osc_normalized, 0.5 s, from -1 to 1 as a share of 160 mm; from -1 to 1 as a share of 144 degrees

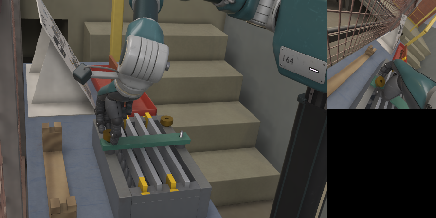R 575 -83 123, 1 1 -100, -18 -98 -1, 36, tips 15 21 124, 23 72 125, 7 73 126, -10 40 66, -22 39 59. Base. Camera 968 573 549, -57 -70 -43, -80 59 10

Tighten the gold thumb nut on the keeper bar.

[-0.012, 0.008, 0.007, -0.002, -0.004, 0.444, 0.24, 0.000, 0.000, 0.000, 0.000, 0.000, 0.000, 0.000, 0.000, 0.000, 0.000, 0.000, 0.000, 0.000, 0.000, 0.000, 0.000, 0.000, 0.000]
